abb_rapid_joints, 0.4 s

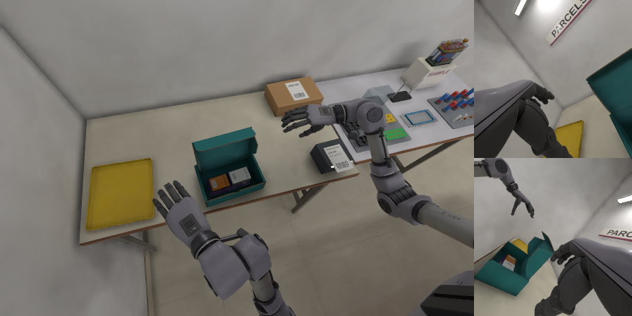R joints 29 16 102 75 -79 -46, 594 -156 1009, 31 51 -80, 31 74 60, 82, tips 15 0 125, 25 94 125, 5 99 125, -15 99 122, -38 93 108. L joints 12 -2 135 -9 -73 2, 528 293 1060, 59 9 -80, -80 -10 -60, 96, tips 15 12 123, 26 -105 124, 5 -107 125, -16 -106 122, -39 -99 105. Torso joints 418. Base. Camera 324 285 1634, 39 -29 -88, -51 -86 5
T_ROB_R: MoveAbsJ [28.7,16.1,102.4,75.4,-78.7,-45.8], vmax, fine, tool0;
T_ROB_R: g_MoveTo 81.7;
T_ROB_R: Set_thumb [15.0,-0.4,124.5];
T_ROB_R: Set_index [24.8,93.9,125.4];
T_ROB_R: Set_middle [5.0,98.7,125.3];
T_ROB_R: Set_ring [-15.4,98.8,121.8];
T_ROB_R: Set_little [-37.7,92.9,107.6];
T_ROB_L: MoveAbsJ [12.0,-1.9,134.8,-8.9,-73.2,2.2], vmax, fine, tool0;
T_ROB_L: g_MoveTo 96.0;
T_ROB_L: Set_thumb [14.7,12.2,122.8];
T_ROB_L: Set_index [25.9,-105.3,124.5];
T_ROB_L: Set_middle [5.0,-106.6,125.4];
T_ROB_L: Set_ring [-16.1,-106.4,121.6];
T_ROB_L: Set_little [-39.0,-98.7,104.9];
Set_torso [417.7];
Set_base [0.0,0.0,0.0];

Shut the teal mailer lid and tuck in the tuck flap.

T_ROB_R: MoveAbsJ [36.2,9.3,82.7,72.6,-82.3,-65.7], vmax, fine, tool0;
T_ROB_R: g_MoveTo 68.0;
T_ROB_R: Set_thumb [14.8,5.3,124.5];
T_ROB_R: Set_index [24.0,85.8,125.4];
T_ROB_R: Set_middle [5.0,90.6,125.3];
T_ROB_R: Set_ring [-15.2,91.5,121.8];
T_ROB_R: Set_little [-36.2,85.9,109.0];
T_ROB_L: MoveAbsJ [16.0,3.9,134.6,11.3,-75.3,-1.3], vmax, fine, tool0;
T_ROB_L: Set_thumb [14.6,12.2,122.8];
T_ROB_L: Set_index [25.4,-105.4,124.7];
T_ROB_L: Set_middle [5.0,-106.4,125.4];
T_ROB_L: Set_ring [-16.5,-106.2,121.6];
T_ROB_L: Set_little [-39.7,-102.8,102.3];
Set_base [-0.1,0.3,0.0];
